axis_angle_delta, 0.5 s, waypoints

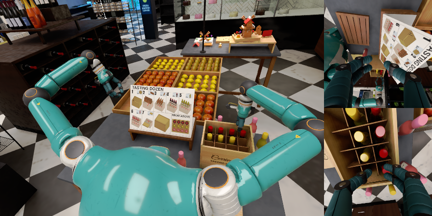R 488 -330 248, 0 -1 -100, 99 -11 0, 26, tips 0 -22 146, 12 21 147, -12 21 147. L 435 316 428, 1 -49 -87, 100 1 1, 26, tips 0 22 146, 12 -21 147, -12 -21 147. Base. Camera -211 -205 902, 73 31 -61, 31 -94 -11

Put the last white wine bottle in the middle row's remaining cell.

right position: 3.2 -12.7 -1.0; rotation: 0.05 0.05 1.00 6.8; gripper: 2.6; thumb: 0.0 0.0 0.0; index: 0.0 0.0 0.0; middle: 0.0 0.0 0.0
left position: 0.0 0.0 -0.2; rotation: 0.08 0.99 0.07 0.1; gripper: 2.5; thumb: 0.0 0.0 0.0; index: 0.0 0.0 0.0; middle: 0.0 0.0 0.0
base: 0.0 0.0 0.0
